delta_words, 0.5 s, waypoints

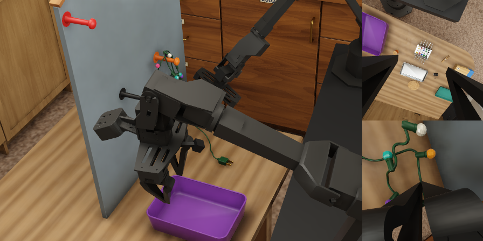R -23 1115 1463, -50 86 7, -74 -47 48, 1. L -76 723 742, 2 100 2, -31 3 -95, 66. Camera 1177, -5 62 78, 100 8 0

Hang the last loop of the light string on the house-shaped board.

R right 28 up 178 near 59 tipnear 5 cw 2 tipleft 8 close 1 L right 0
